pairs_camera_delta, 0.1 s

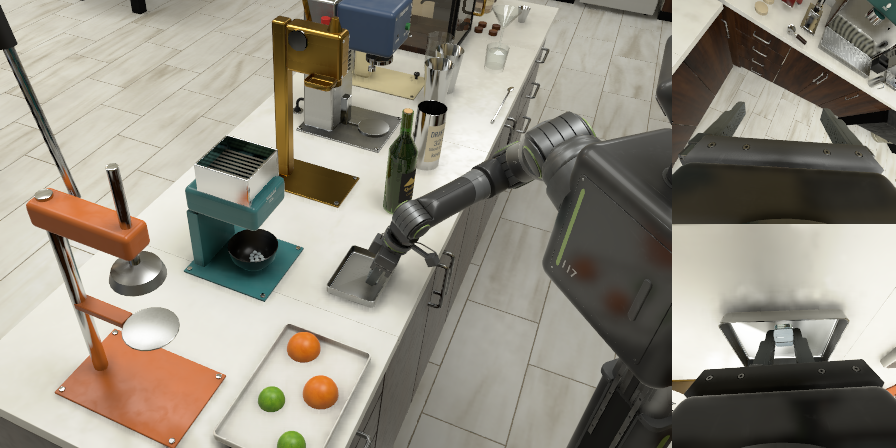R 88 120 1482, -35 62 70, -36 60 -71, 25. L 330 408 304, -30 96 1, -95 -29 -10, 110. Camera 1972, 3 -76 -65

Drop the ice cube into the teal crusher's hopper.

R: position x=+1 y=-7 z=-7 grip=-25 | L: position x=+0 y=+0 z=+0 rotation rx=+0.0 ry=+0.0 rz=+0.0
